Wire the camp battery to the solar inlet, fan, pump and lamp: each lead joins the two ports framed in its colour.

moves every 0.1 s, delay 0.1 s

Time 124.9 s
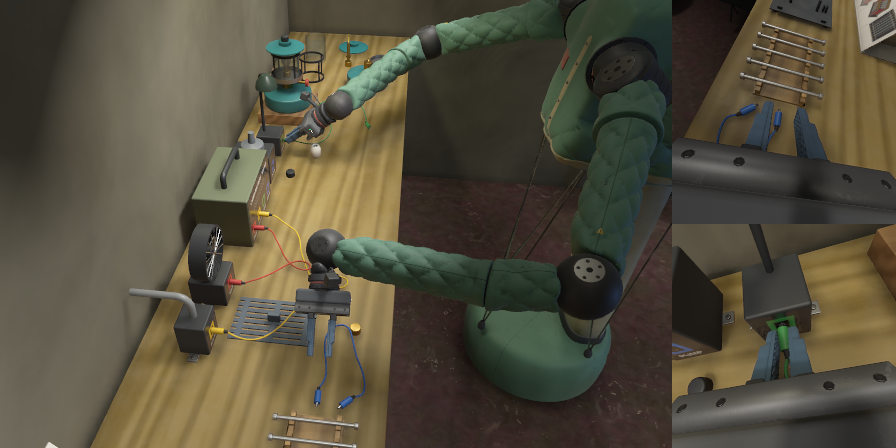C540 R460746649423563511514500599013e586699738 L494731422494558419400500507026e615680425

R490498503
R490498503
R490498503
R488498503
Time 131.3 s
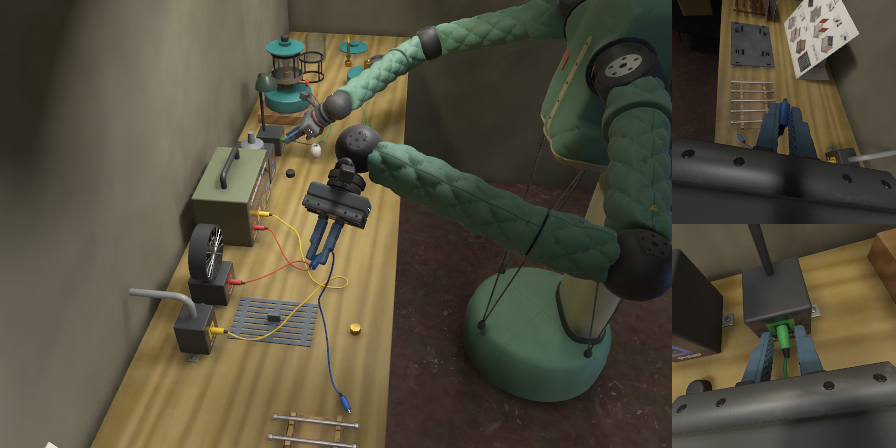C540 R459746649422562511513499599027e586700738 L493663428461557428410494543012e627656416

L503450528501509502500
L503455536500509501500
L503464543500509501500
L503470548501509502500
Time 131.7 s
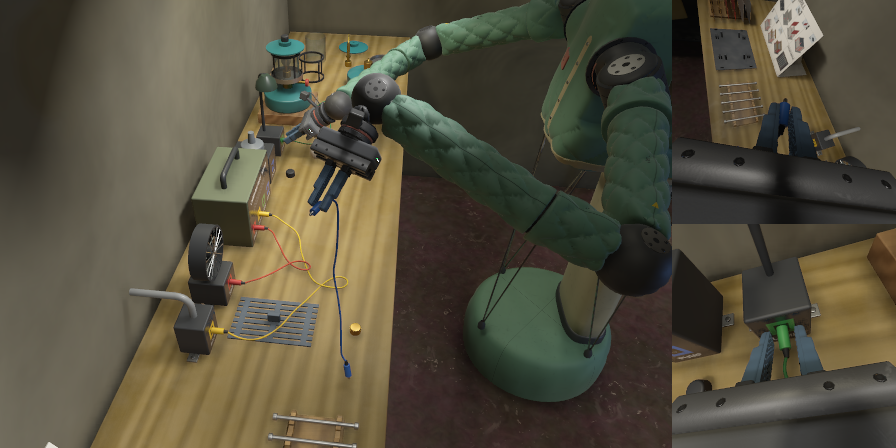C540 R460745649422562511513499599027e586700738 L493646440452557434416492554012e624655416

L504479552501509502500
L505486555501510501500e476507511
L504491556501509501500e473507513
L504494556501509501500
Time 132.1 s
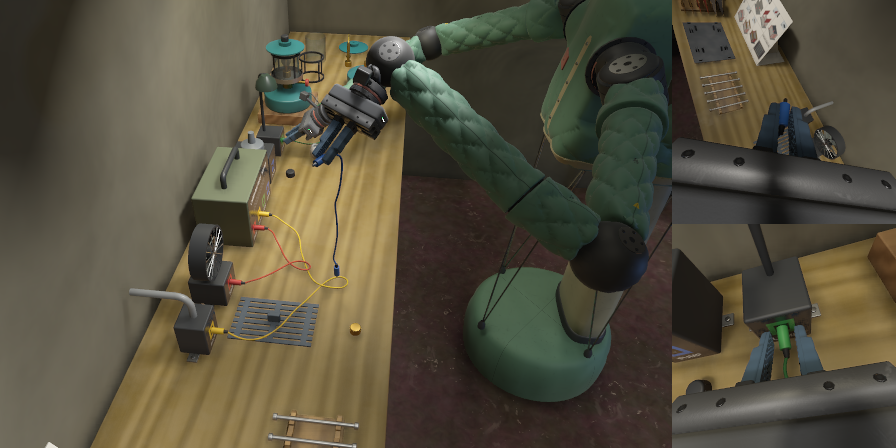C540 R459746649422562511513499599027e586700738 L495638463442557442425489565012e616657420

L504497558501510501500
L504497558501510501500
L504496556501509501500
L504496557502509501500e469503520
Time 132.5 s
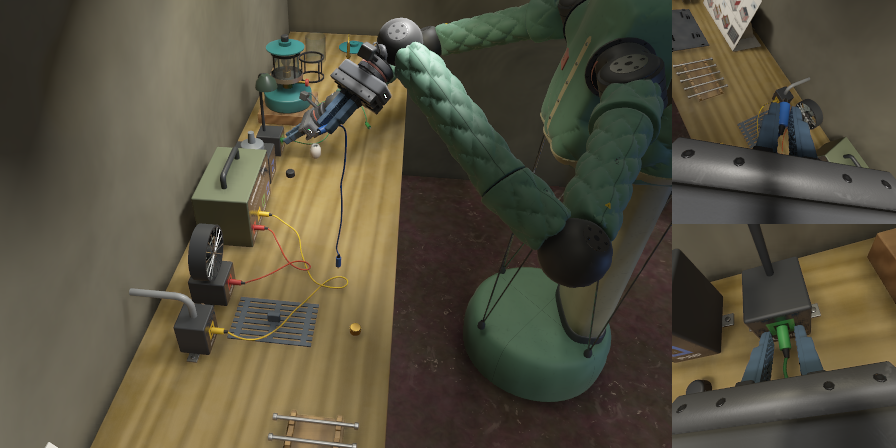C540 R459746649422562511513499599027e586700738 L496637488433557452435487575012e605660426

L504496557502509501500e471496519
L505497557501509501500e471499519
L504500557501510501500e472494520
R502497500 L502504556502510501500e473497521
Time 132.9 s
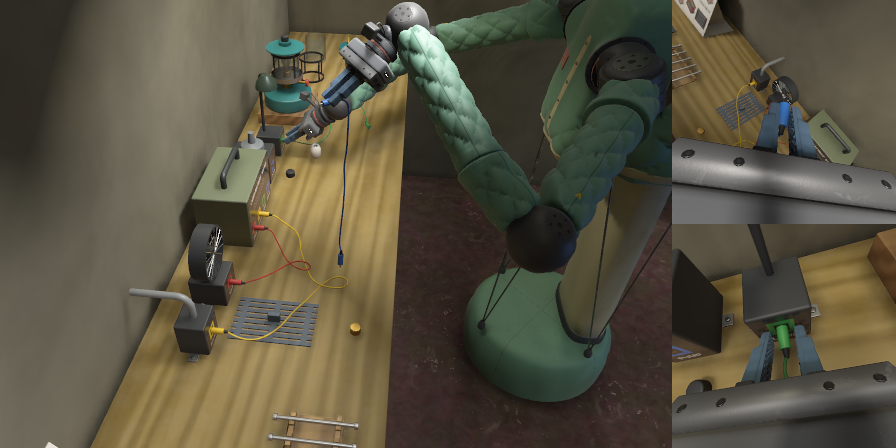C540 R460746649422562511513499599027e586700738 L497637517426556464448485584012e590658435

R510491499 L500510554502509501500e472508524
R518484497 L498518553502509500500e473515525
R520475490499499499500 L495524548501509500500
R517469480499497498500 L493531545501510501500
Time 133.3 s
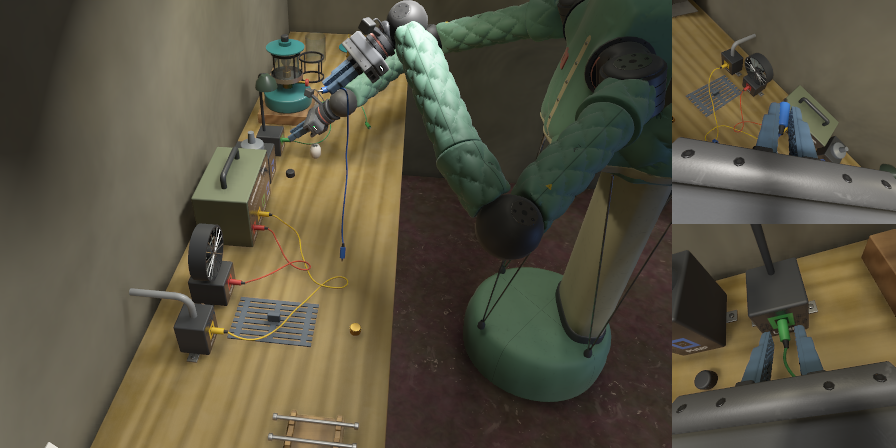C540 R464741648422562511513500599027e587699740 L496643537422557475459482589012e582661442

R504470469500492497500 L491537539502510501500
R491473461500488496500e476484479 L489541532502509501500
R485474456500486494500e472480474 L487546527502509501500
R484474457500485494500e473480473 L487547523502510500500
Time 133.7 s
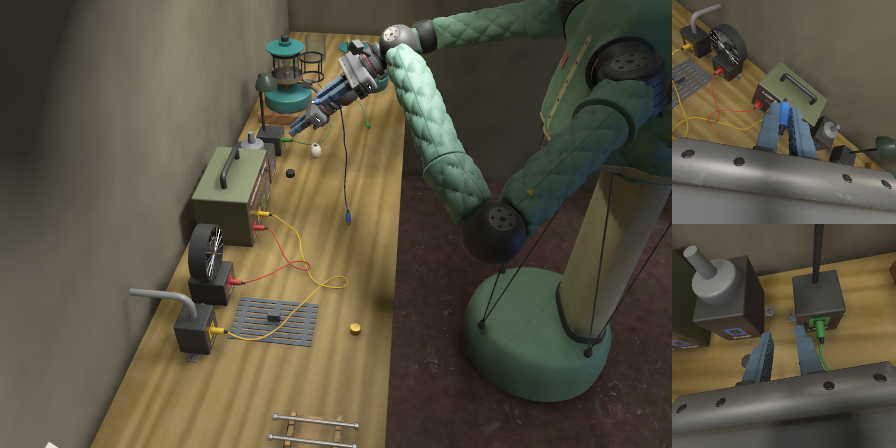C540 R464729633425566500500499600027e581693737 L491661553418556487472480594012e577670449

R484473457500485494500e474480471 L487547522501510500500
R485474458500485494500e475480469 L487546521501510501500
R486473458501485494500 L487546521502510501500
R486474458501485494500 L487547521502509500500e502522507
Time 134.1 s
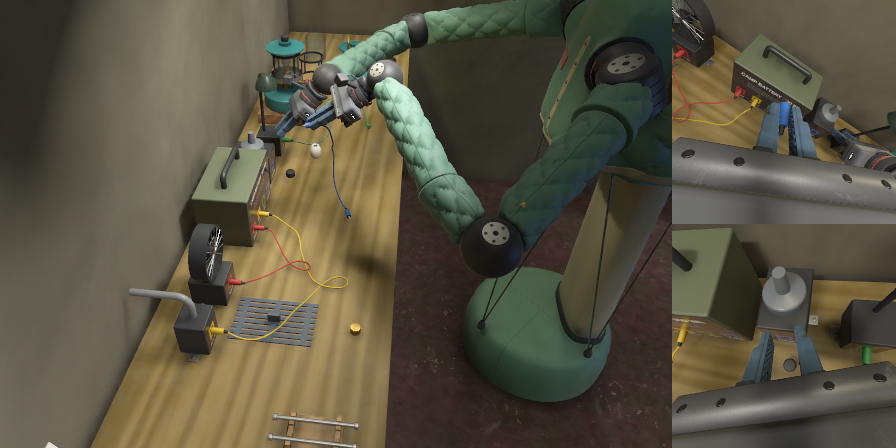C540 R457718614433573484477500597027e570683726 L484683562417556501486478597012e579680450

R486474458501485494500 L487548521501509500500e500521509
R485475459502485495500 L487547521501509501500e500522510
R483482460502485495500 L488548521502508500500e500523512
R483493464502487495500 L487547520502508500500e499523514
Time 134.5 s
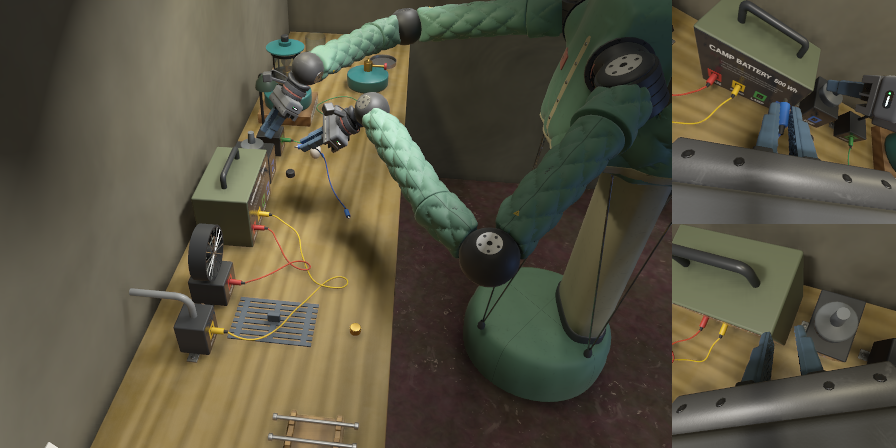C540 R449708595445579472455500589027e561674711 L477705571418556513499476597012e580689453

R485509476502491497500 L487546518501506501500e498523516
R488520487501494499500 L487545516500505500500e499529519
R493520495 L486544514500504500500
R499515500 L486543510
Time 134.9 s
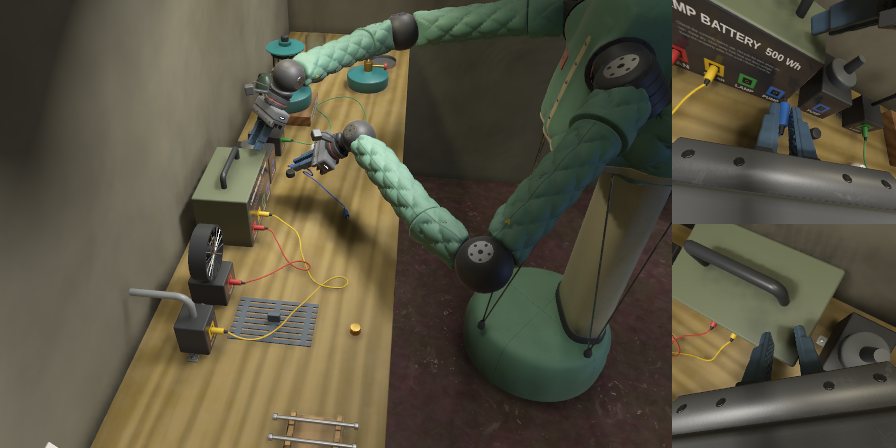C540 R443714585453582468444500583027e556672696 L471726579420556522508474596012e581699459

R502508501500500500500 L485538506501501501500
R502505500 L483533503e496513515
R502510500 L481523503500501500500e491507516
R502514500 L482514502
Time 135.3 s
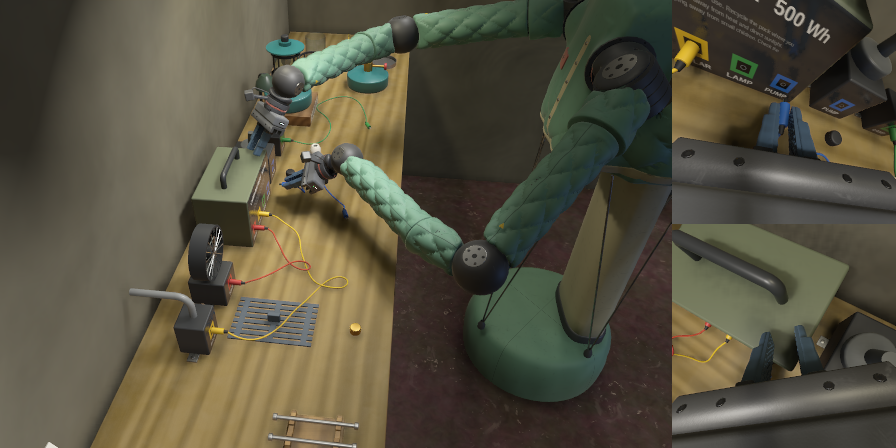C540 R442716585452582468444500583027e556674695 L463743581420555523510473596012e581708465

R501515500 L489507502
L496501501
L499499500
hold
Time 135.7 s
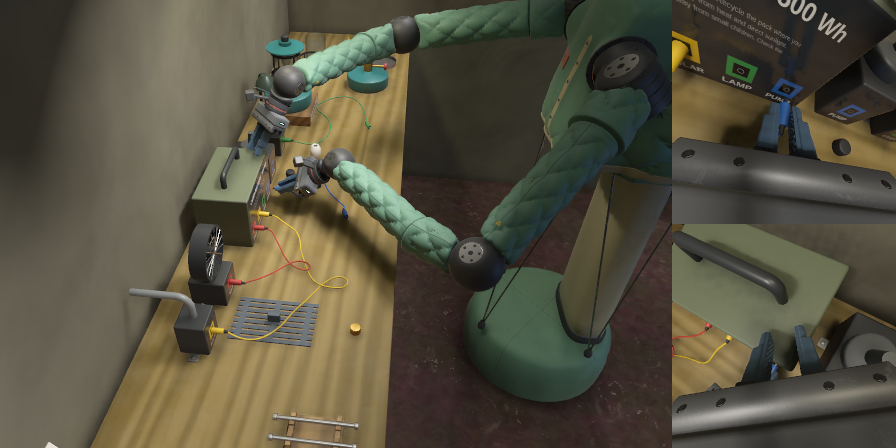C540 R442716585452581467444500583027e556675695 L459745581420555524510474596012e579709468

hold
hold
L499498501
L497499501
L496499502
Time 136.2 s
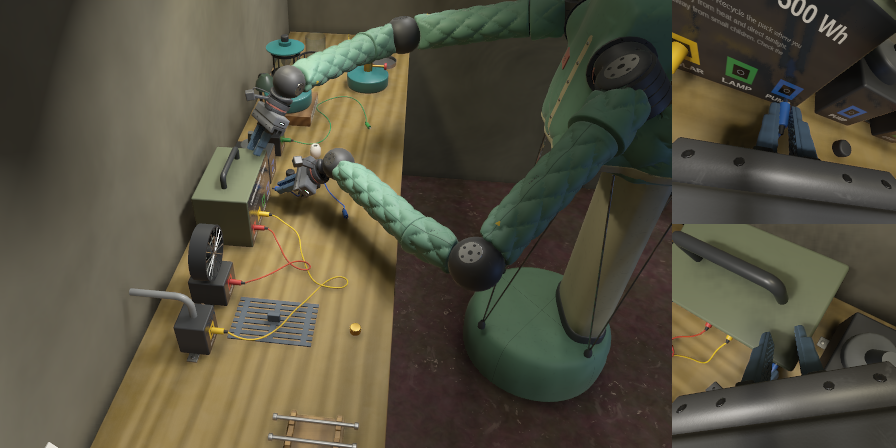C540 R442716585452581467444500583027e556675695 L459746582420555524510474596012e579709468

L495499502
L495498501
L495498501
L495498501
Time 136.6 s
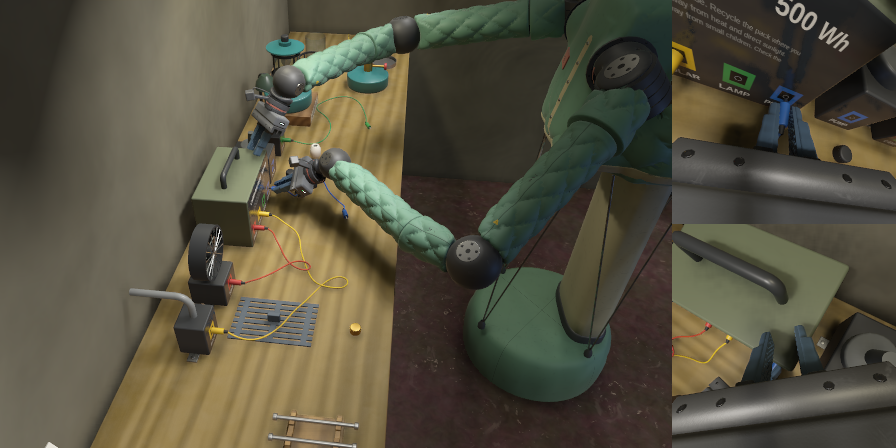C540 R442716585452581467444500583027e556675695 L456746582420555524510474596012e578709469

L495499502
L495499502
L493499502
L491499502
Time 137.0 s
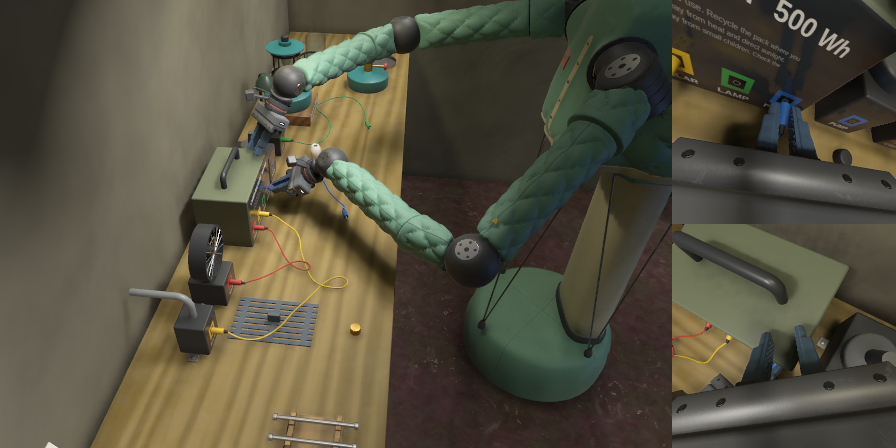C540 R442716585452581467444500583027e556675695 L455746582420556524510474596012e577709470

L490499502
L488499502
L488499502
R500499501500500500500 L500499501500500500500
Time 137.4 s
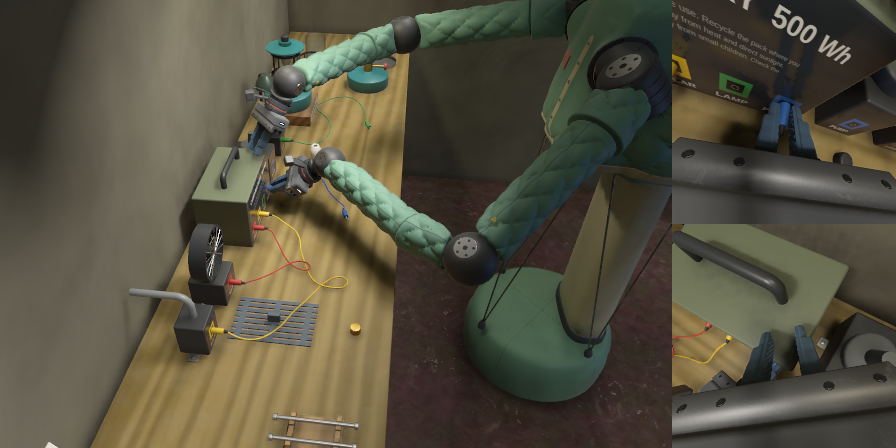C540 R442716585452581467444500583027e556675694 L453746582421557524510474596012e576709471

L500499501500499501500
hold
hold
hold
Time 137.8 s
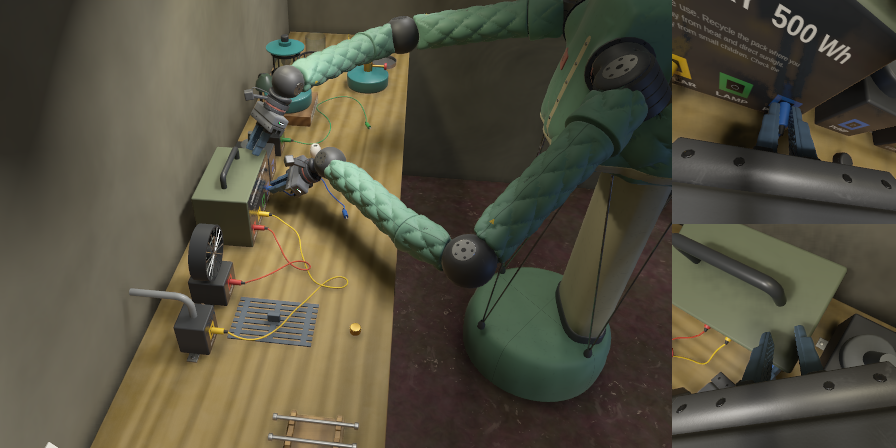C540 R442716585451581467444500583026e556675695 L454746582421556523509474596012e576709471

hold
L502499501500500501500
L504499501
L504498501500500501500
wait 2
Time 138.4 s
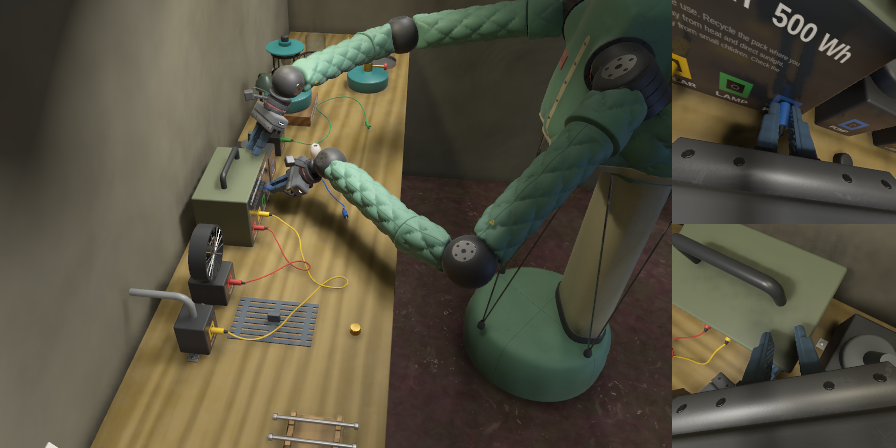C540 R442716585451581467444500583026e556674696 L454746582420555523510474596012e577710471

L502497501
hold
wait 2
R505488500 L502497500500500501514
R509477499
